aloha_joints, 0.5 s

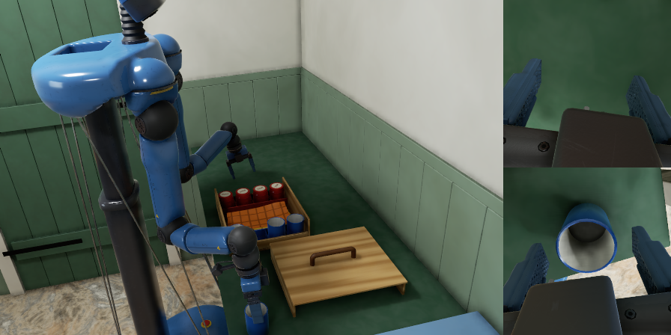R joints 49 -9 122 4 -109 -43, 289 -434 97, 10 -1 -100, -9 -100 0, 88. L joints 47 -7 115 8 -99 -130, 339 445 75, 21 2 -98, -97 -8 -21, 90. Torso joints 729. Base. Camera 231 -1323 955, 7 90 -44, 99 -12 -8
[0.815, -0.115, 2.006, 0.139, -1.725, -2.266, 0.95, 0.859, -0.160, 2.133, 0.074, -1.901, -0.746, 0.93, 0.729, 0.000, 0.000, 0.000]

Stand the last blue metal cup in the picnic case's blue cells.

[0.815, -0.115, 2.006, 0.139, -1.725, -2.266, 0.95, 0.860, -0.184, 2.047, 0.071, -1.793, -0.756, 0.93, 0.729, 0.000, 0.000, 0.000]
